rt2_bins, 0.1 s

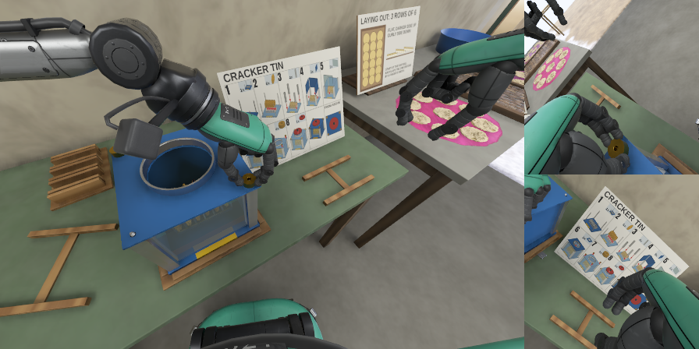R 363 -290 301, 0 0 -100, 88 48 0, 31, tips 15 24 124, 23 70 125, 7 70 125, -10 40 66, -22 39 59. L 355 -18 211, -1 -1 -100, -2 100 -1, 16, tips 19 -28 124, 24 -60 125, 6 -59 125, -10 -41 57, -22 -41 51. Base. Head -7 42. Camera 151 -10 475, 62 -9 -78, -12 -99 2

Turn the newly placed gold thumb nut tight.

0 128 128 128 128 128 128 174 128 128 128 128 128 128 128 128 128 128 128 128 128 128 128 128 128 128 128 128 128 206 129 130 128 128 127 128 128 127 128 128 128 128 128 128 128 128 128 128 128 128
